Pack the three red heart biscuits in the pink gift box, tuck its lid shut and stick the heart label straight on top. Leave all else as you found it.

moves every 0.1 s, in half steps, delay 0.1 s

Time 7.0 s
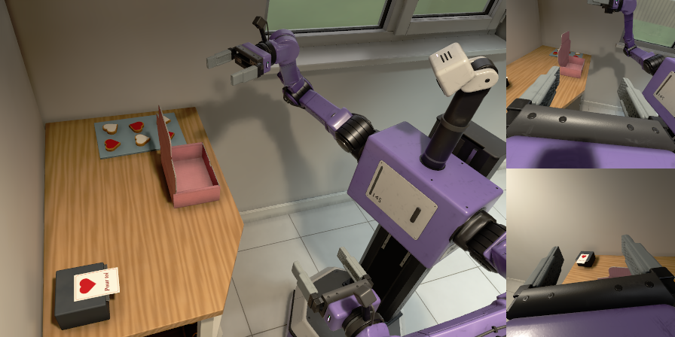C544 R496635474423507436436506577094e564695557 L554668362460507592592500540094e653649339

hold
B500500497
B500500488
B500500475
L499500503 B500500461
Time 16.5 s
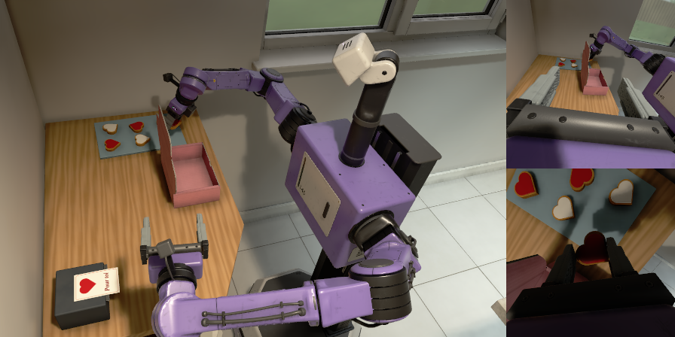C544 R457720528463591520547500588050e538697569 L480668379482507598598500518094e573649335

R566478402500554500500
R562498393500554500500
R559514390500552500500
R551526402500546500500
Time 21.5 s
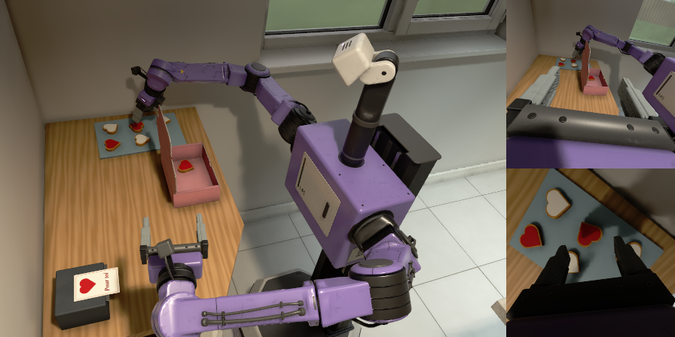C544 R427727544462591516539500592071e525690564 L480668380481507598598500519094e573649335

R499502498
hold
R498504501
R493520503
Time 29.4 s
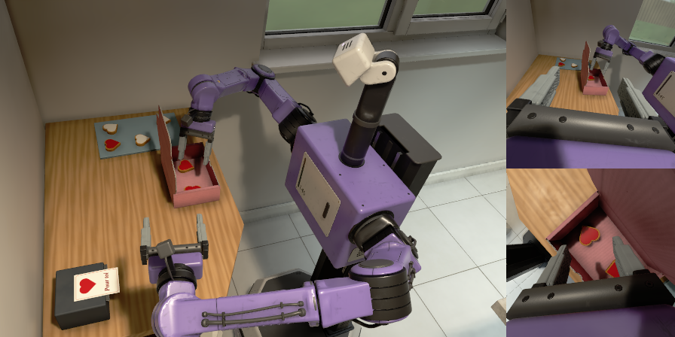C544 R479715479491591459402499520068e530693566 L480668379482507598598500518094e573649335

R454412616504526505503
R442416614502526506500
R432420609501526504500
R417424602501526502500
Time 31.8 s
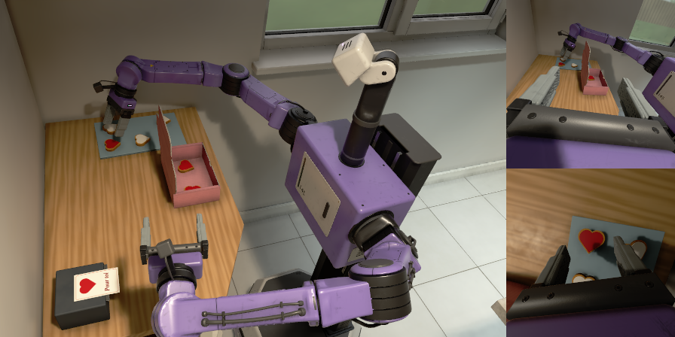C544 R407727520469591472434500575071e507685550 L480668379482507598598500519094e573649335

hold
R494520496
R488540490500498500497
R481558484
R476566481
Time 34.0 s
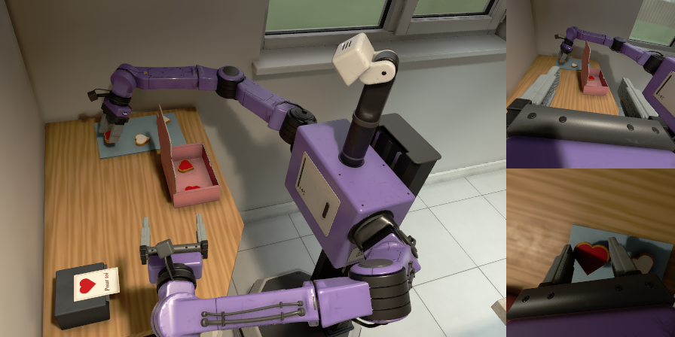C544 R404730516469591471432500573056e504685546 L480668379482507598598500518094e573649335

R579362504501474502500e537480535
R587366504500472500500
R597372502500472500500
R606380498500472500500
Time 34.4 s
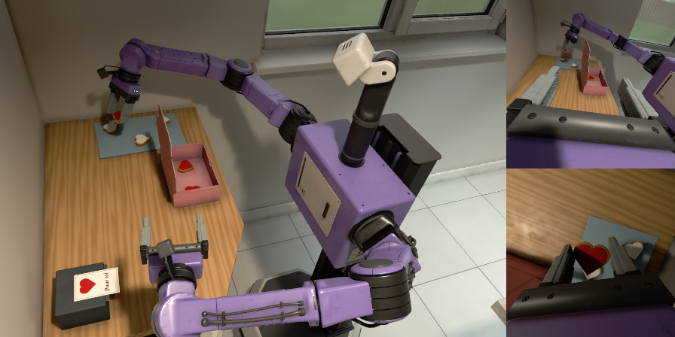C544 R415709517472590468423499564056e510681552 L480668379482507598598500518094e573649335

R619392493500470500500
R631408489502472499500
R640434481501472497500
R648464472501472497500
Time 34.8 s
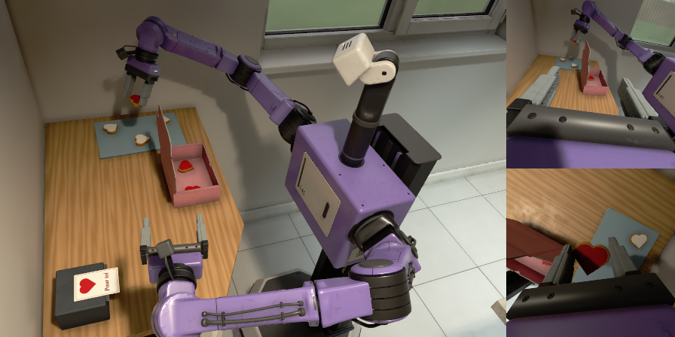C544 R432692516476590464415498552056e517680557 L480668379482507598598500518094e573649335

R648500461499472498500
R644532450499472498500
R631560440499474498500
R619582429501474497500
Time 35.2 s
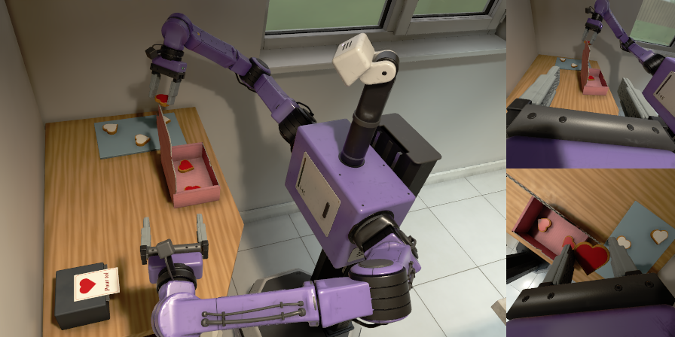C544 R454688511481590462408498540056e526687564 L480668379482507598598500518094e573649335

R601596421500476496500
R587606414500476496500
R570612407499476496500
R556612404499478496500
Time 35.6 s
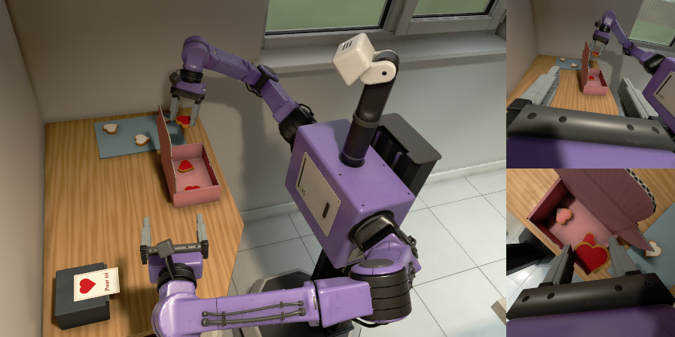C544 R470702500487591460404498528056e534695568 L480668379482507598598500518094e573649335

R540600412499480496500
R527580425499484496500
R516552451
R509528473497494499500
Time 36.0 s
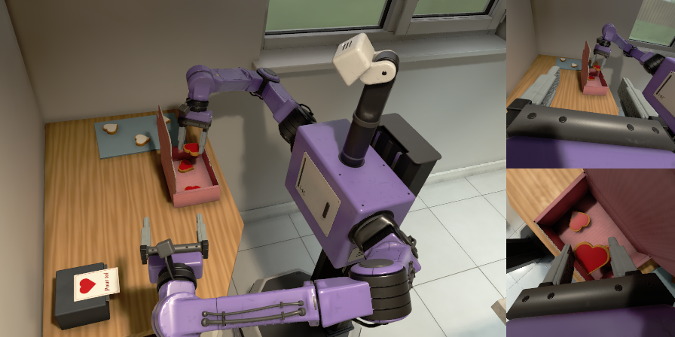C544 R477717487493591459401500517056e534696568 L480668379482507598598500518094e573649335

hold
hold
hold
hold
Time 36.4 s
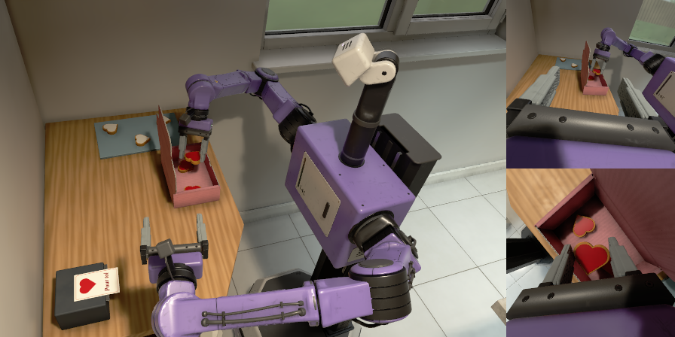C544 R478721484494591458401500515056e534696568 L480668379482507598598500518094e573649335

R490530495
R482562492
R480596493
R483612496501500502500
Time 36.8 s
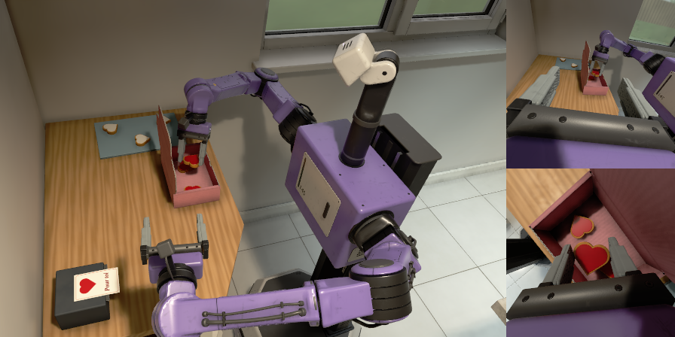C544 R477726483494591458401500514056e534696567 L481668379482507598598500519094e573649335

R491604499
R497584499
R502552499
R502526499
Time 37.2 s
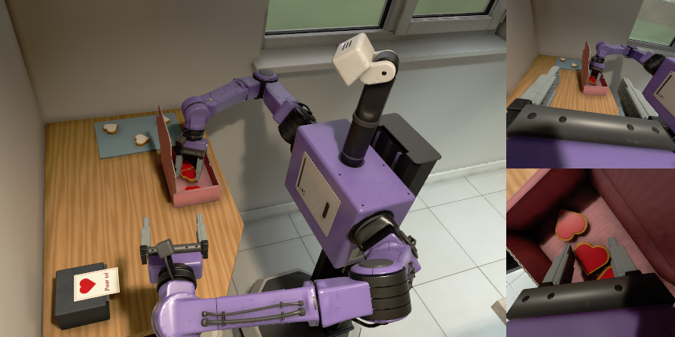C544 R475741483494591458401500514056e534698568 L480668379482507598598500519094e573649335

hold
hold
hold
R500500500500500500512
hold
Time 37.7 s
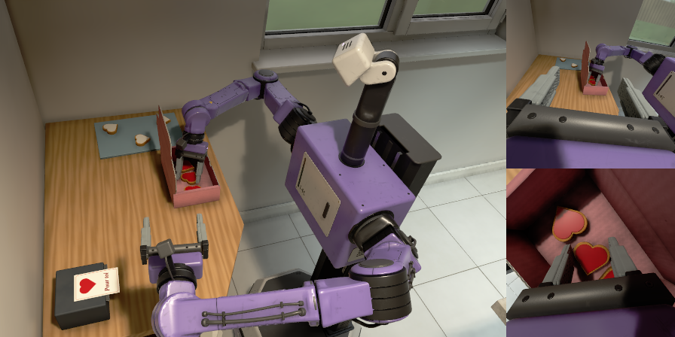C544 R475743482494591458401500515056e535698568 L480668379482507598598500519094e573649335

hold
hold
R500484500
R500456500
R504422499
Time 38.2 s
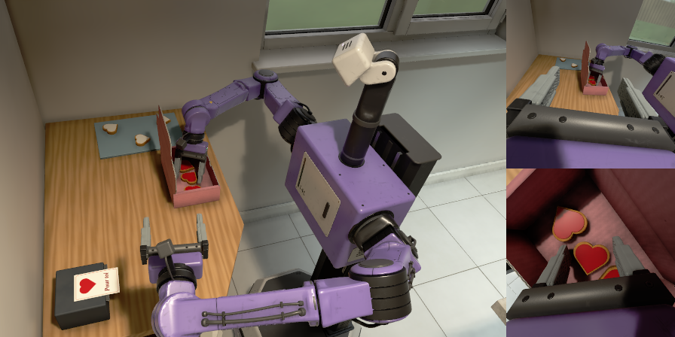C544 R475742482494591458401500515068e535698568 L480668379482507598598500519094e573649335

R514392497500502500500
R529382481498510501500
R548386456496522501500
R555408426496532501496
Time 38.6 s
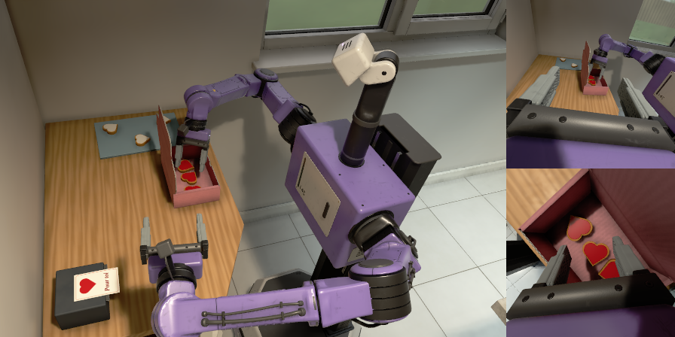C544 R478727481492590458401499517068e534697568 L480668379482507598598500518094e573649335

R550436395494536502500
R536460375494536502496
R523476363494534502500
R517484357494534500496e398402423
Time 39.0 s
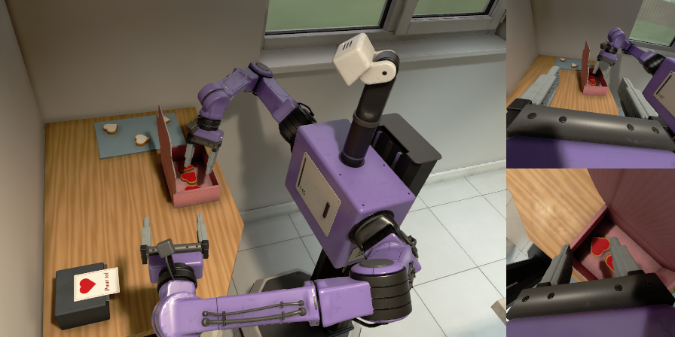C544 R485716466483589459406499535060e527690565 L481668379482507598598500519094e573649335

R515488353494532500500
R515488353494532500496
R514488351493530503500
R515490353493530503496
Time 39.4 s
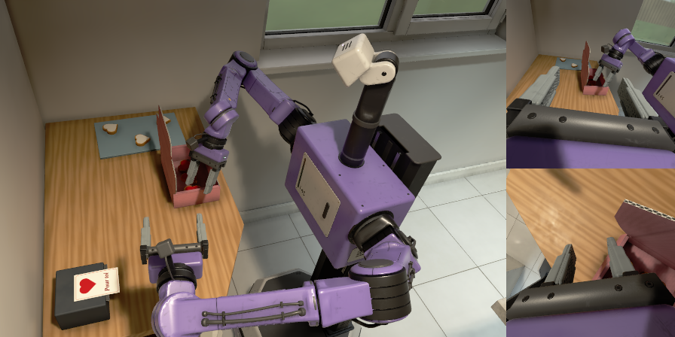C544 R487714444476589461414499551052e511675552 L480668380482507598598500519094e573650335

R513490354493530503500
R514492367494528502500
R510492385494524502500
R508494418496518501500
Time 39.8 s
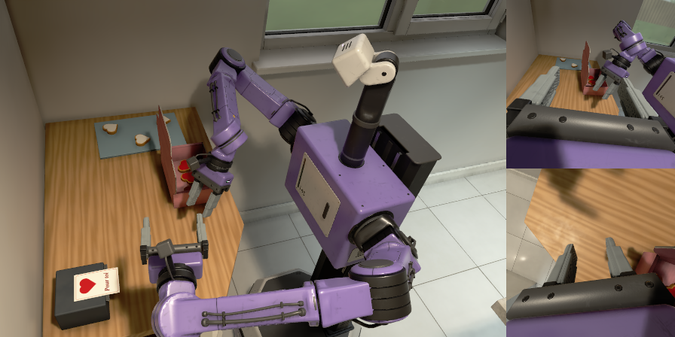C544 R489713423469587463423500564048e500662530 L480668379481507598598500519094e573650335

R503496452496510501500
hold
hold
hold
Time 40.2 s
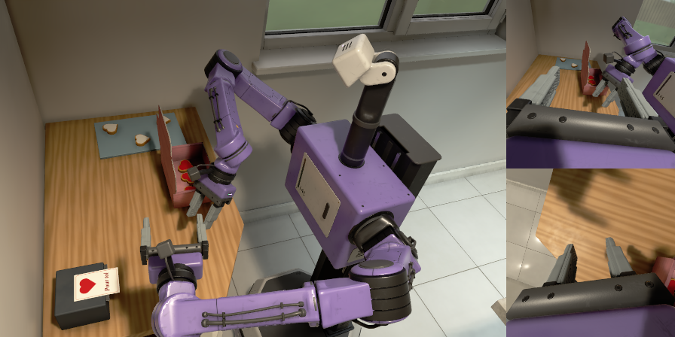C544 R490712415466587464427500568048e498658518 L480668379482507598598500519094e573650335

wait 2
R500496500 L500496500
R500488500e496494500 L500488500e500488500
R500474500e496480500 L500474500e500472500
R500458500e496462500 L500458500e500456500
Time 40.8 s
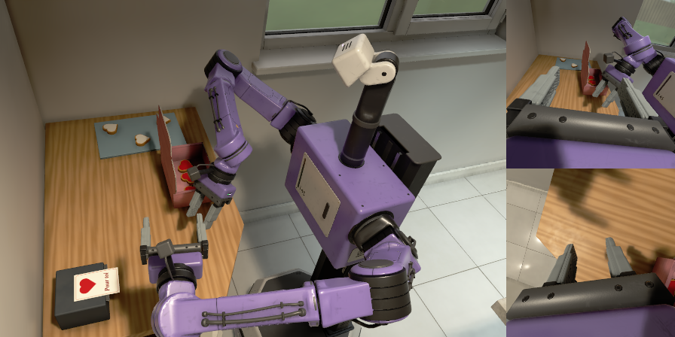C544 R490712415466587463427500568048e498658518 L480667379481507598598500519094e573650335

R500444500e500446500 L501444502e500446500
R502430499e503438501 L501430502e503440501
R502430499e503438501 L501430502e503440501
R502436499e500442500 L500436500e500442500
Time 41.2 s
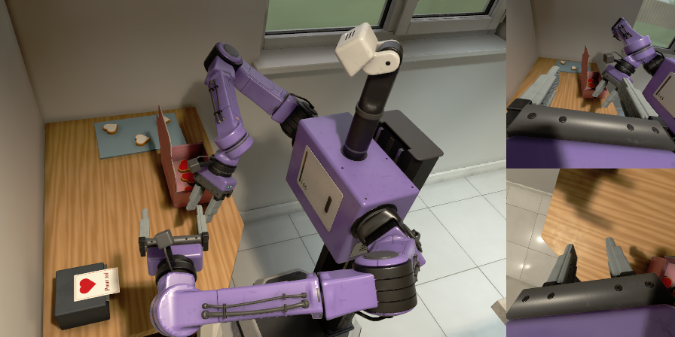C544 R490704415466587463427500568048e497651518 L480660379482507598598500518094e573642335

R500442500e500442500 L500442500e500442500
R498444501e500442500 L500444500e500442500
R498442501e500442500 L500442500e500442500
R501442502e500442500 L502442499e500442500
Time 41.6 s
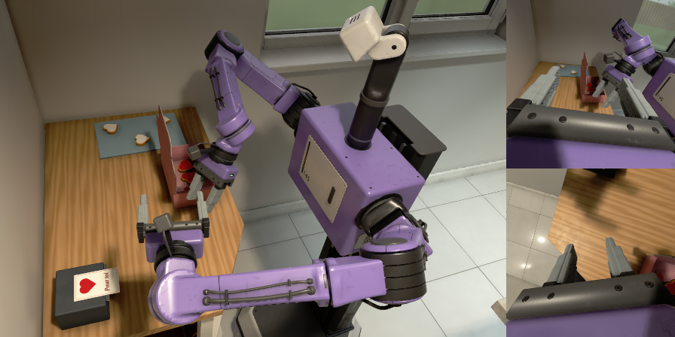C544 R490694415466587463427500568048e497642518 L480650379482507598598500519094e573633335

R501442502e500442500 L502442499e500442500
R500442500e500442500 L500442500e500442500
R500442500e500442500 L500442500e500442500
R500442500e500442500 L500444500e500442500
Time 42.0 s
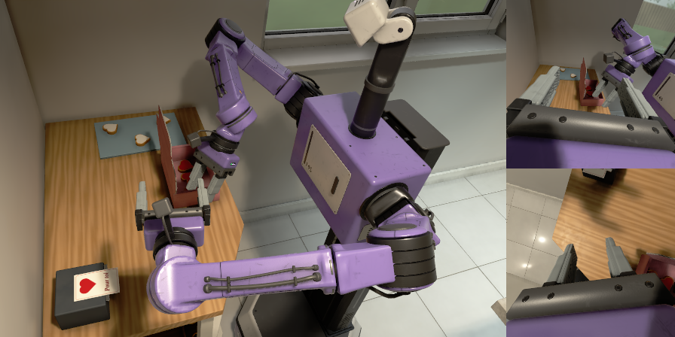C544 R490685415466587463427500568048e497633518 L481641379482507598598500518094e573624335

R500442500e500442500 L500442500e500442500
R500444500e500442500 L500442500e500442500
R500450500e497444499 L501448502e499444498
R500462500e497452499 L501462502e499450498
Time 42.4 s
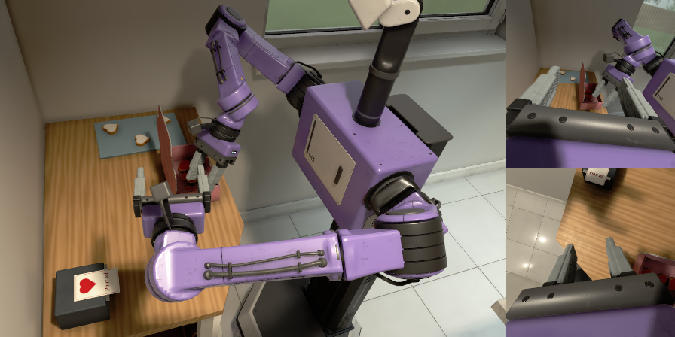C544 R490677415466587463427500568048e497624518 L480632379482507598598500519094e573615336

L500478500
R500490500
hold
hold
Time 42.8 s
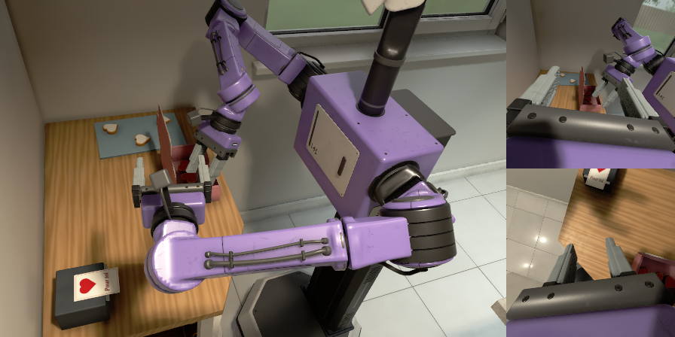C544 R490672415466586463427500568048e497618518 L480628379482507598598500518094e573609335

hold
hold
B500500503
B500500512
B500500525
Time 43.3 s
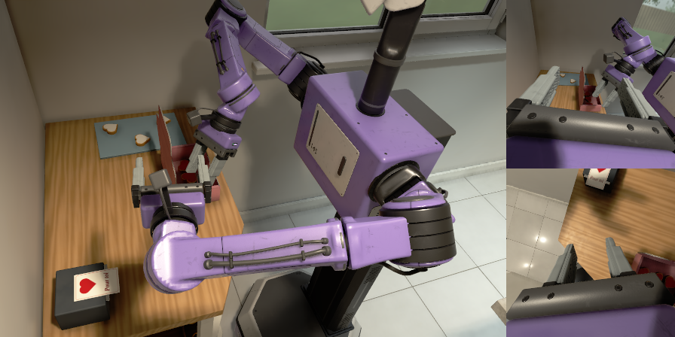C544 R490672415466586463427500568048e497618518 L480627379481507598598500519094e573609335

B500500540
R504500494 L504500494 B500500552
B500500563
B500500571
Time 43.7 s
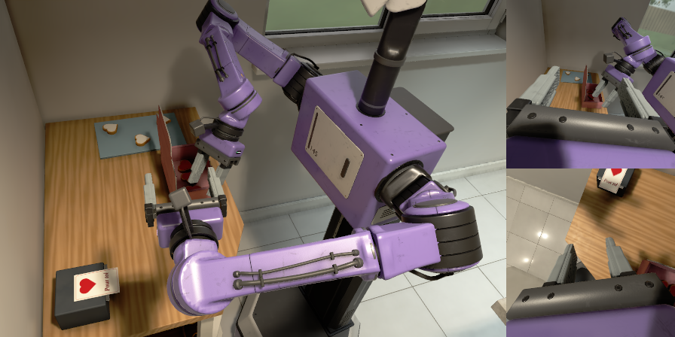C544 R493672405470586460421500561048e491618508 L487627369472507596596500528094e584609333

B500500578
L502498499 B499500582
B499500583
R502498499 B499500582
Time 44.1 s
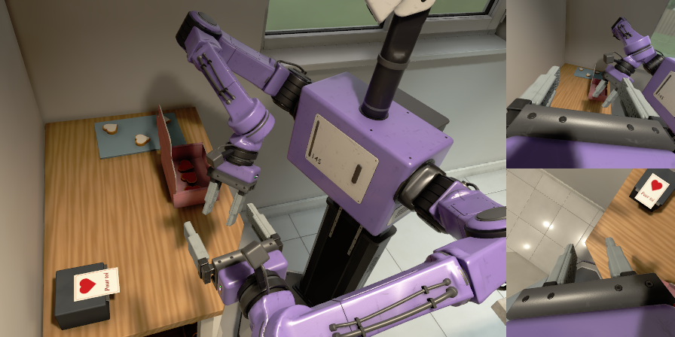C544 R505672383479587455410500543048e481618484 L507627347453507588588500547094e608609333

B499500579
B499500573
B499500565
B499500555
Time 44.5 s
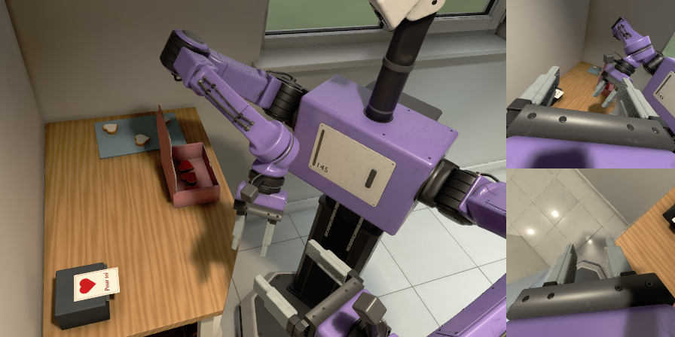C544 R522672364489587451403500523048e476618457 L531627329435507576576500565094e633609338

R497500503 B499500543
L497500503 B500500531
B500500517
R494500502 L493500503 B496500505
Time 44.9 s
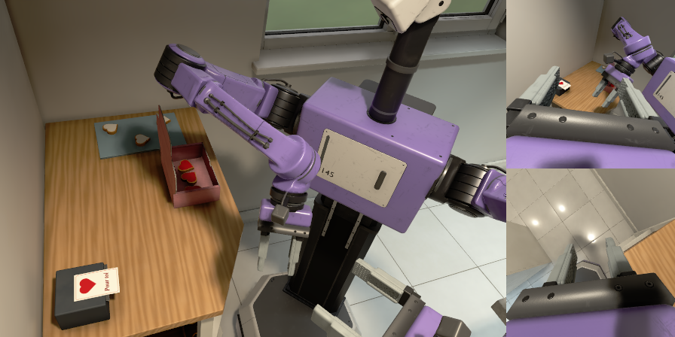C544 R534672355495587450400500510048e476618442 L548627322426507566567500575094e647609343

B486500498
R498498505 L496498506 B472500499
B458500503
B447500506
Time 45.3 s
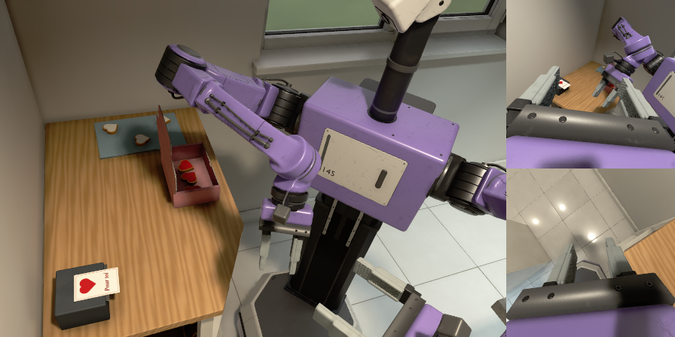C544 R534673359495587451401500510048e478618447 L548628325426507567567499574094e649609347

B438500505
B433499504
B431499503
B433499502
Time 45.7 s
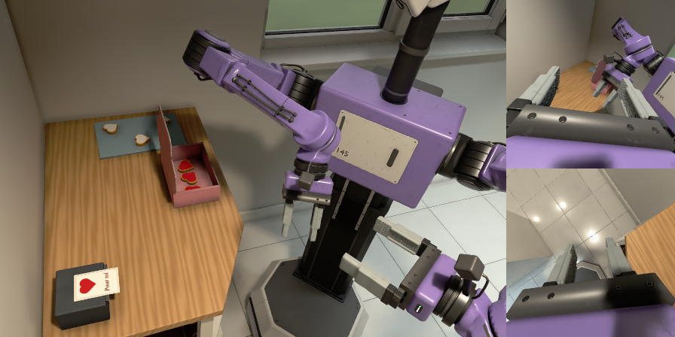C544 R548672380495587450400500510048e490618466 L561627346426507567567500574094e661609367

B438499500
B446499501
B457499500
B470499500
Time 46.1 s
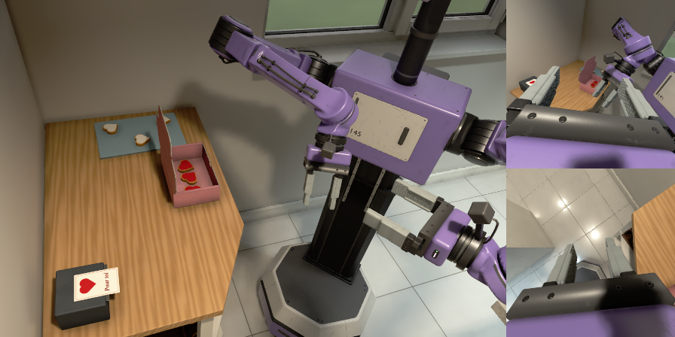C544 R560671402495586450400500510048e503618487 L574627368426507566567500575094e674609389

B485499499
B496499495
B501499487
B501499475
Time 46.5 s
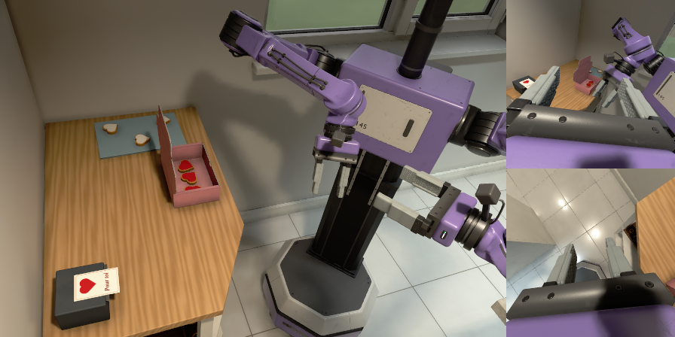C544 R565671409495586450400500509048e507618494 L579627375425507566566501575094e679609396

B500499464
R498498507 L499496509 B500499454
R498498507 B500499445
R497500503 B500499437
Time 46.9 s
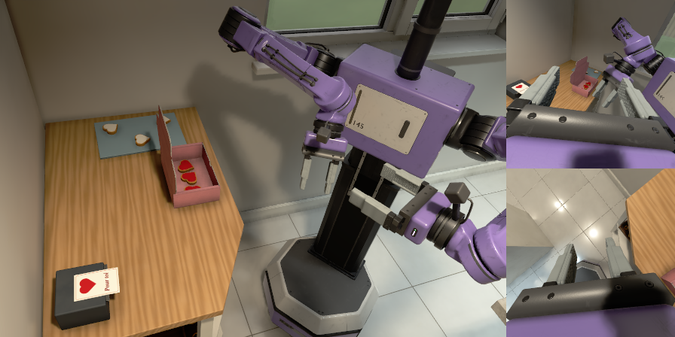C544 R557672414491587451402500518048e507618504 L568627379431507572573500569094e669609392

L496502500 B500499430
R498500501 B500499424
B500499418
R500498504 L500498504 B500499414
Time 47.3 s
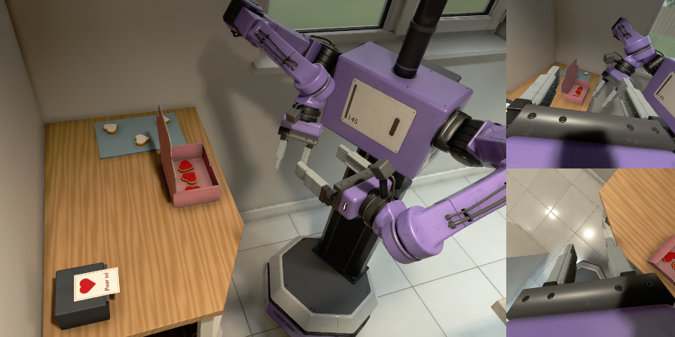C544 R541672429482587453407500536048e509618527 L546627392446507584584500554094e648609386

B500499412
B499499412
B499499413
B500499415
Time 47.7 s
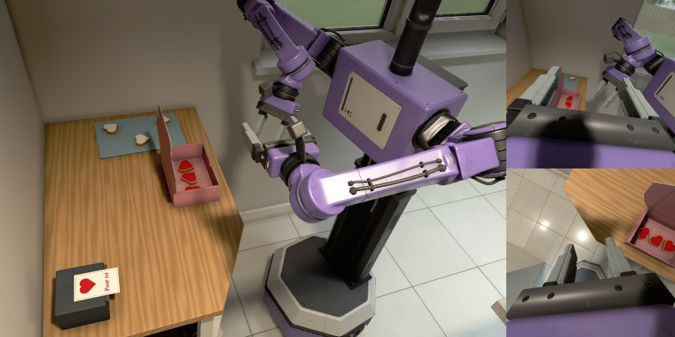C544 R526672452472587459418500557048e519618555 L522627416468507594595500532094e620609385

B500499419
B500499425
B499499431
B500499438
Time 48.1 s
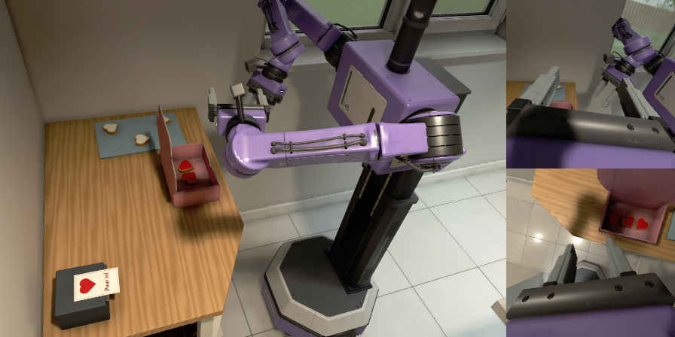C544 R518672476463587466433500574048e534618579 L505627442490507599599500510094e594609390

B499499447
R501500497 B500499457
L501500497 B499499467
R500500496 B500499478
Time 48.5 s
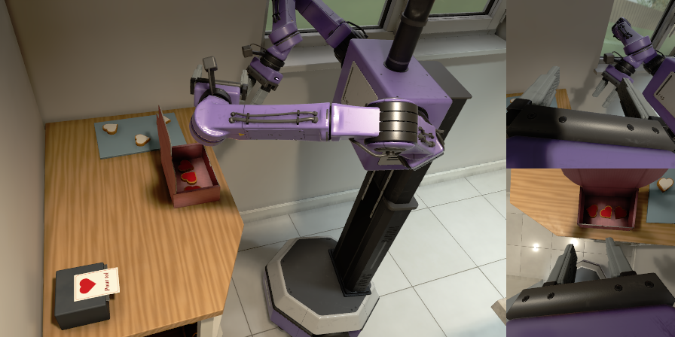C544 R516672494458586472445500584048e547618592 L498627462505507600600500495094e577609397

L500500496 B499499489
L502500495
hold
hold
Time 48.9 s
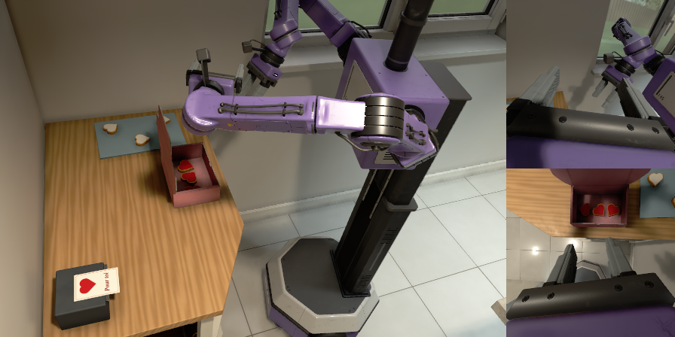C544 R515672498457586474449500586048e551618595 L497627467509507599600500491094e573609399

hold
R500500500
hold
hold
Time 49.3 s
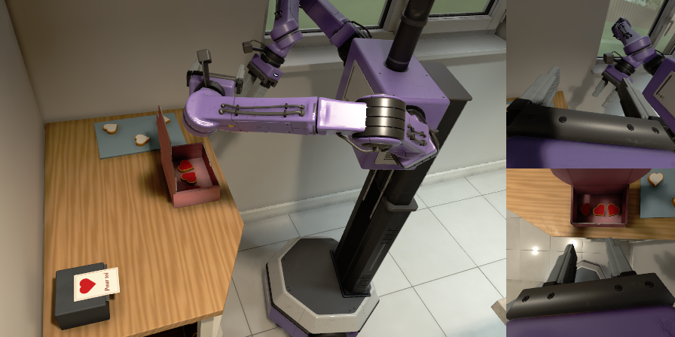C544 R516672498457587474449500586048e551618595 L497627467509507599600500491094e573609399

hold
hold
hold
B500500500
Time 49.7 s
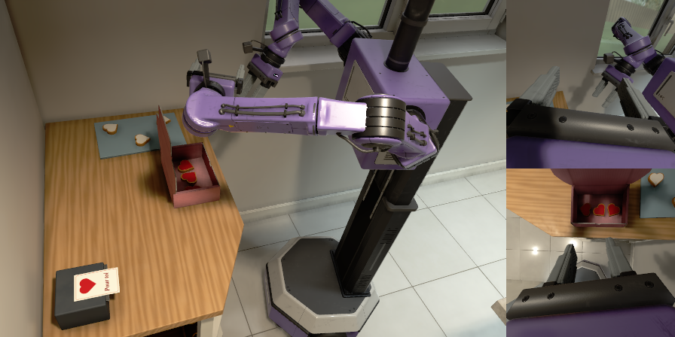C544 R516672498457587474449500586048e551618595 L497627467509507599600500491094e573609399

L498498501
L489492506506496504500
L476482511512490508500
L458470520520480514500
L438458523526470518500e490512497
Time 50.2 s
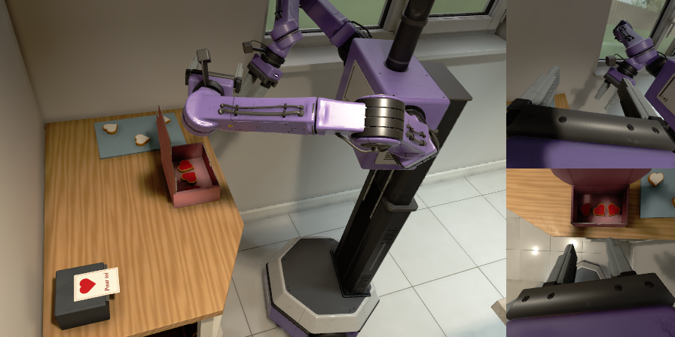C544 R516672498457587474449500586048e551618595 L495626468507504600600503493094e573609399

L419448524530460523500e488518496
L403442520533452524500e485524493
L386438511533442526500e483528494
L373442499532432522500e483528494
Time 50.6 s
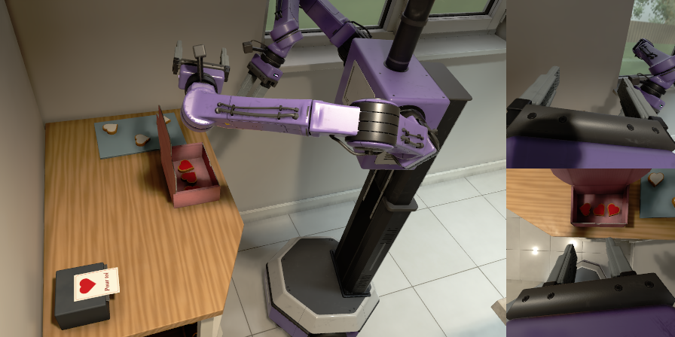C544 R516672498457587474449500586048e551618595 L485619471491490599599512511094e571612399

L365452483527424520500e483530494
L360470469518418513500e483532494
L362492456508416503500e482536492
L369516449499418492500e484536491
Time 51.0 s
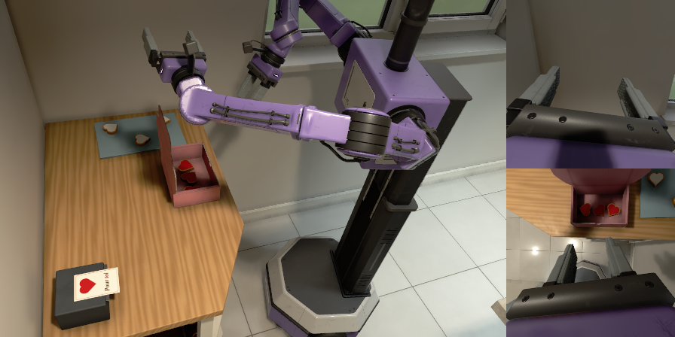C544 R516672498457586474449500586048e551618595 L463611469454472584583519552094e568616398

L383540444489422483500e484536491
L400562444481432473500e486536492
L421580451474442465500e486536492
L443592457470456460500e488536492
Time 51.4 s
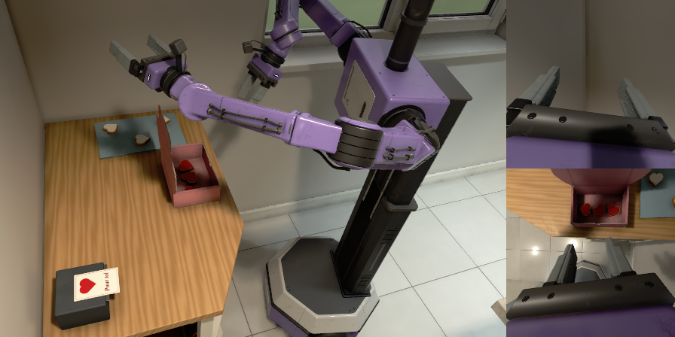C544 R516672498457587474449500586048e551618595 L445616461423481560558517580094e565622397

L465598468467470457500e489532493
L481598479469482456500e490530495
L496590489472492459500e492524497
L505578496476498464500e491520499
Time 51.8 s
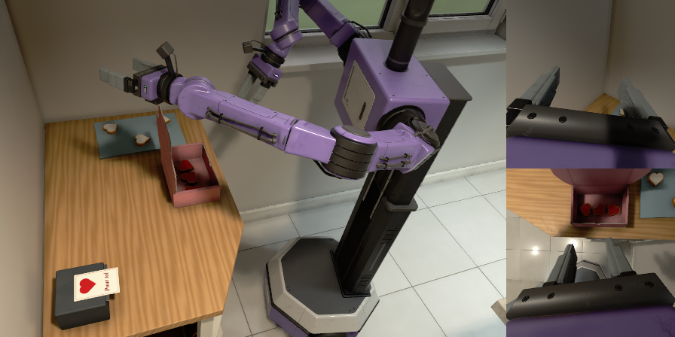C544 R516672498457587474449500586048e551618595 L439631456412508547548519586094e564627396

L511562500481502471500e495516498
L513546501485504478500e497514497
L511528502491504486500e496506500
L507516502495502491500e499506498
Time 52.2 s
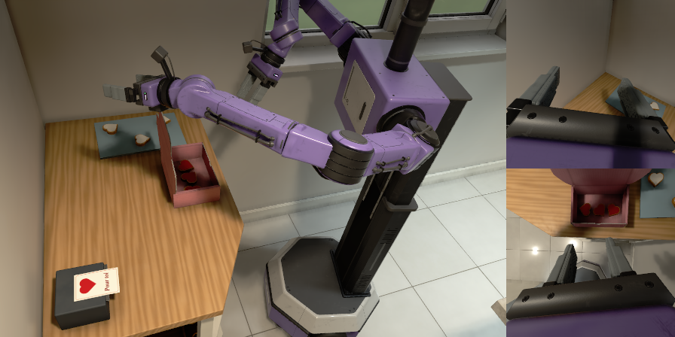C544 R516672498457587474449500586048e551618595 L440641456415526546551520583094e563630396

Le498502501
hold
hold
L500500500
hold
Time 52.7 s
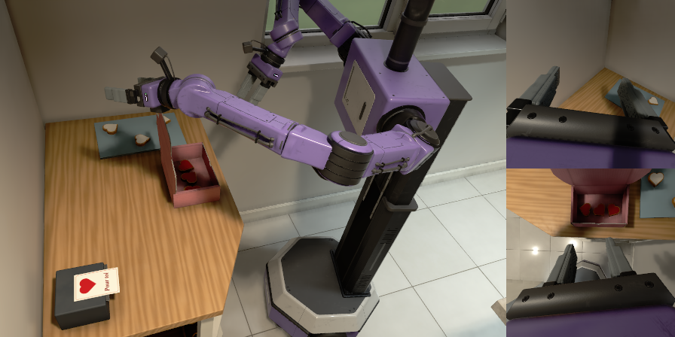C544 R516672498457587474449500586048e551618595 L440642456416529546552520583094e563630396

R500500500503494503500 L503504497499500498491
R500500500519460512500 L518522491496500491500
R500500500539420524500 L536544482493502481487
R502498499555388533500 L558568474487504471500
R502498499564372538500 L575586465486504463487
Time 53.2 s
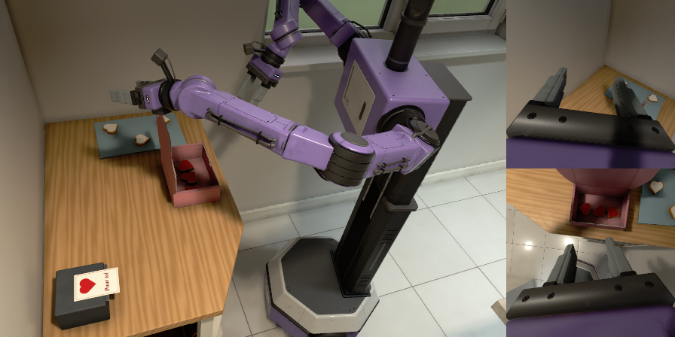C544 R516672498457586474436492577048e551617595 L442645455417533546553519583073e564630394

R502500499567366541500 L587596463484504459500
R496500501564370538500 L591602464483504455487
R476506509543406524500 L593606469483504455500
R449512517519448506500 L592608472482504453500
